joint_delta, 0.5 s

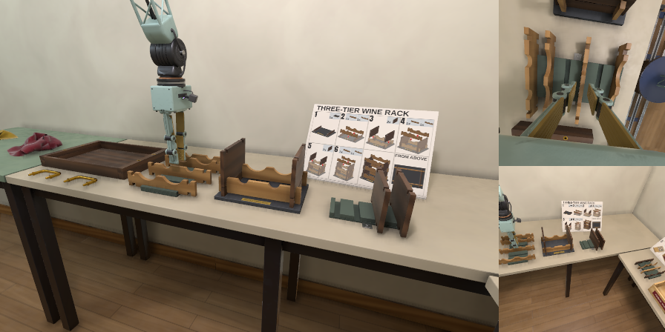R joints -1 52 99 0 29 90, 839 15 97, 0 0 -100, -100 -2 0, 32. Torso joints 235. Base. Camera 80 -531 377, 89 32 -33, 34 -94 1

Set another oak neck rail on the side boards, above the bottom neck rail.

R500532496501471498500 B500500500
